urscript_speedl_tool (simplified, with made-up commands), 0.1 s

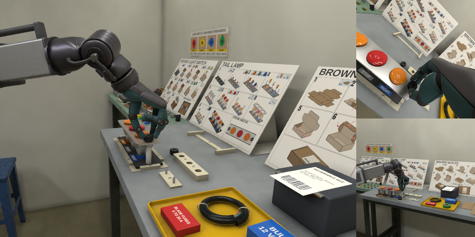R -70 192 646, 0 100 1, 89 0 46, 17, tips 14 31 121, 24 62 123, 6 64 122, -8 29 72, -16 30 62. Base. Camera 282, 1 23 97, 100 -3 0

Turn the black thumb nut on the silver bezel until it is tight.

speedl(in_tool([0.001, -0.005, -0.001, -0.03, -0.02, 2.03]), a=5)
rq_move(249)
set_thumb([0.000, 0.000, 0.000])
set_index([0.000, 0.000, 0.000])
set_middle([0.000, 0.000, 0.000])
set_ring([0.000, -0.003, -0.011])
set_little([0.000, 0.000, 0.000])
set_base([0.000, 0.000, 0.00])
